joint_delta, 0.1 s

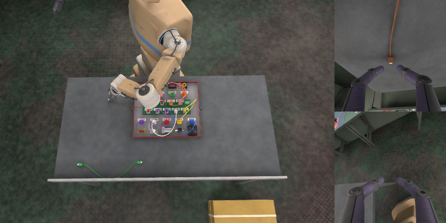R joints 136 58 -113 121 -73 -4 -77, 465 -351 283, 59 2 -80, -53 -74 -41, 27, tips 0 -22 146, 0 22 146. L joints 98 38 -118 112 -43 -16 26, 432 181 46, 32 -28 -90, 66 75 0, 28, tips 0 22 146, 0 -22 147. Torso joints 481. Base. Camera 418 872 1437, -17 -30 -94, -87 50 0

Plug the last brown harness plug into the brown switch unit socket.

R500500500499500500500501i500500500 L454514492490552463454494t500494500i500505500 B500500500
